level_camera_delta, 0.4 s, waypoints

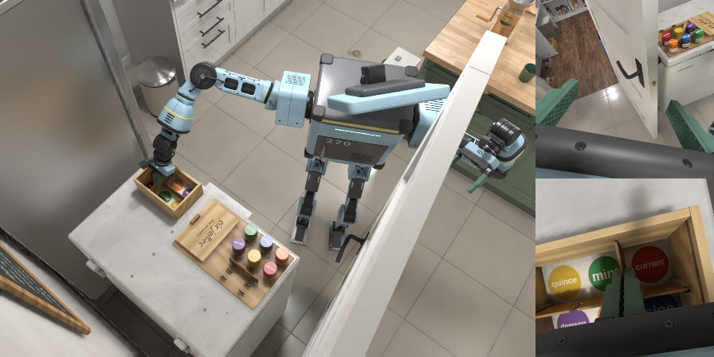R -417 1672 884, -26 90 -34, -79 0 62, 2. L 657 1304 719, -66 50 -56, -41 39 82, 110. Base. Camera 2589, 2 88 48, 100 -2 0

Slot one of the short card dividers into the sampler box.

R500518501500500500498 B500500500
